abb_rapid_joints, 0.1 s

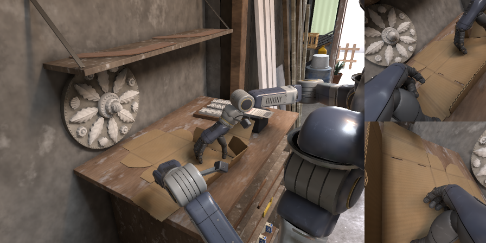R joints 36 77 -89 95 74 -55 5, 495 -30 17, 1 0 -100, 58 82 1, 74, tips 14 1 125, 22 92 125, 4 89 125, -12 91 122, -28 93 108. L joints 82 29 -62 123 60 -79 -13, 435 219 70, 26 -26 -93, -86 38 -35, 50, tips 15 -2 125, 15 -91 126, 6 -43 74, -10 -40 66, -21 -39 59. Torso joints 503. Base. Camera -6 631 559, 63 -65 -42, -73 -68 -6
T_ROB_R: MoveAbsJ [36.3,77.1,-89.1,95.5,73.8,-54.8,5.2], vmax, fine, tool0;
T_ROB_R: g_MoveTo 74.4;
T_ROB_R: Set_thumb [14.4,1.4,124.6];
T_ROB_R: Set_index [21.6,92.5,125.3];
T_ROB_R: Set_middle [3.6,89.2,124.9];
T_ROB_R: Set_ring [-12.4,91.3,121.7];
T_ROB_R: Set_little [-27.9,92.6,108.0];
T_ROB_L: MoveAbsJ [81.7,29.0,-61.9,123.3,59.9,-79.2,-13.0], vmax, fine, tool0;
T_ROB_L: g_MoveTo 50.0;
T_ROB_L: Set_thumb [15.3,-2.3,124.7];
T_ROB_L: Set_index [15.2,-91.4,125.5];
T_ROB_L: Set_middle [5.7,-43.1,74.4];
T_ROB_L: Set_ring [-10.0,-40.1,66.1];
T_ROB_L: Set_little [-21.0,-39.4,59.5];
Set_torso [503.5];
Set_base [0.0,0.0,0.0];

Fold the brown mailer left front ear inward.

T_ROB_R: MoveAbsJ [36.7,74.7,-91.3,94.5,72.4,-52.9,4.1], vmax, fine, tool0;
T_ROB_R: g_MoveTo 59.4;
T_ROB_R: Set_thumb [15.4,18.4,124.6];
T_ROB_R: Set_index [20.6,85.5,126.2];
T_ROB_R: Set_middle [3.6,86.2,124.9];
T_ROB_R: Set_ring [-12.4,91.1,121.7];
T_ROB_R: Set_little [-27.9,92.6,108.2];
T_ROB_L: MoveAbsJ [88.7,21.0,-67.8,127.3,54.3,-78.8,-13.9], vmax, fine, tool0;
T_ROB_L: g_MoveTo 50.1;
T_ROB_L: Set_thumb [15.3,-2.1,124.7];
T_ROB_L: Set_index [15.3,-91.6,125.5];
T_ROB_L: Set_middle [5.8,-43.1,74.5];
T_ROB_L: Set_ring [-10.1,-40.2,66.6];
T_ROB_L: Set_little [-20.7,-39.4,59.6];
Set_base [0.0,-0.1,0.0];
